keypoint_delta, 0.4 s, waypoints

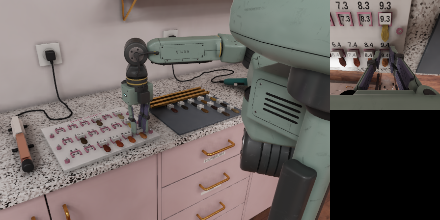R -83 439 753, -1 100 -1, 82 1 58, 22. Base. Camera 476, 0 45 89, 100 -1 0

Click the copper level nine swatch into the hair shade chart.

R500498501488499491512499509 B500500500
